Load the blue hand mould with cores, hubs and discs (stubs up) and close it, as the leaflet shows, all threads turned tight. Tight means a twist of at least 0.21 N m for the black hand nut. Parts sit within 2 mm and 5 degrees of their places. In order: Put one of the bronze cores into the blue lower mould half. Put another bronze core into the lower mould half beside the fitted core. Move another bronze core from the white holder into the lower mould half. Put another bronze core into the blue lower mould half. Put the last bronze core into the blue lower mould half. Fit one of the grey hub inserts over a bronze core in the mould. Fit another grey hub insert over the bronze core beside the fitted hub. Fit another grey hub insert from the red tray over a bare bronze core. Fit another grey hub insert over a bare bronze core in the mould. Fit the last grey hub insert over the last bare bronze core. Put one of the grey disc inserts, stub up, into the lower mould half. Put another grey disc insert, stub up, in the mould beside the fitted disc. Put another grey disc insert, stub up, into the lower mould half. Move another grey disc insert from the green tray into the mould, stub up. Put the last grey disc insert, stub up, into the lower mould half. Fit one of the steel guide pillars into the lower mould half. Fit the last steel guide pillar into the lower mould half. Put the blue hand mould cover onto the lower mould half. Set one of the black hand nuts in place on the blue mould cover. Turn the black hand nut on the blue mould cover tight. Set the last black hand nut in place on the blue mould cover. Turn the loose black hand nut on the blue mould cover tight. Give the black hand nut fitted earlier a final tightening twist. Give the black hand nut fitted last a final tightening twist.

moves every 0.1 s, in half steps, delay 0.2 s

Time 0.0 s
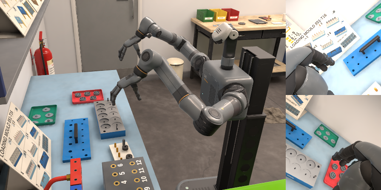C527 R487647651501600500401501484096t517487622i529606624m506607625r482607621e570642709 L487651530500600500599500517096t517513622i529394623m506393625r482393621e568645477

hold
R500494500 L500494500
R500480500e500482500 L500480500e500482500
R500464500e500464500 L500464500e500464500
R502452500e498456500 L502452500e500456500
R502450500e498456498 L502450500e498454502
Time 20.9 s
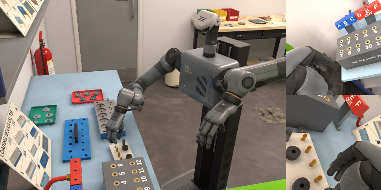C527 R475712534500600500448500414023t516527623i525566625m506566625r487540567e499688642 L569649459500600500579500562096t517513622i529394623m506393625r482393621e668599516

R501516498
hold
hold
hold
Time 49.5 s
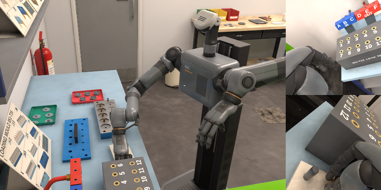C527 R486721502500600500514500401003t517536624i524555625m506557625r487540566e497679613 L569648459500600500579500562096t517513622i529394623m506393625r482393621e668599516

R500474500t501510497i500497499m500495498
R501468503t500508498i500497499m500494498r500500497
R496460515i500496498r500500497
R487456536
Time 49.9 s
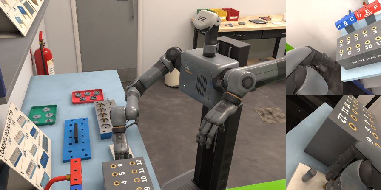C527 R486718502500600500514500401000t517540624i524556625m506557625r487540564e496678613 L569649459500600500579500562096t517513622i529394623m506393625r482393621e668599516

R475466563497502501500i500497499r500500497
R467480588497504501500
R463488597498504499500t500509497m500494497r500501497
R463490597498504499500t500510497i500496499m500493497
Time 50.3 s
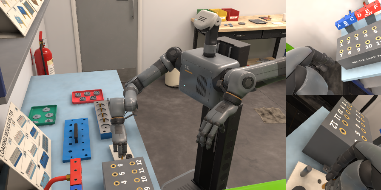C527 R483710510499600499513499401000t517539624i524555624m506557625r487540561e493678620 L569649459500600500579500562096t517513622i529394623m506393625r482393621e668599516

R464494598498504499500t500511496r500501498
R464496598498504499500r500501498
R462498599498504499500
R462500599498504499500i500496498r500501499
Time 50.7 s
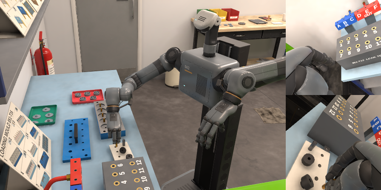C527 R475707531499600496510497401000t517540624i524554624m506557625r487541558e492679641 L569649459500600500579500562096t517513622i529394623m506393625r482393621e668599516

R462500599500504500500
R461500596499504502500
R462500595497504501500
R463502595498504499500
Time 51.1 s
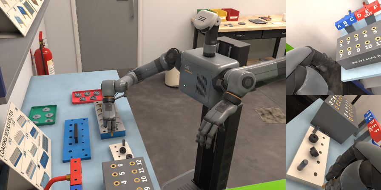C527 R466707553499600495507495400000t517540624i524554624m506557625r486542556e496677660 L569648459500600500579500562096t517513622i529394623m506393625r482393621e668599516

R467508588498504499500
R471516572
R483522545500502500500
R493524517
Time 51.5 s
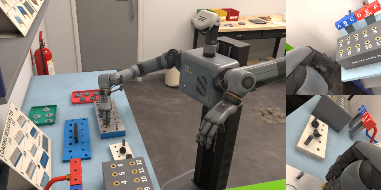C527 R458708574498600492503492400000t517540624i524554624m506557625r486543556e502673676 L569648459500600500579500562096t517513622i529394623m506393625r482393621e668599516

R498516504i500497499m500492496
hold
hold
hold
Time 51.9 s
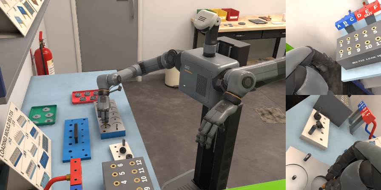C527 R456712580498600492502492400000t517540624i524554624m506557625r486543556e505674679 L569649459500600500579500562096t517513622i529394623m506393625r482393621e668599516

R500502500
R499504502
R501508503
R501510503
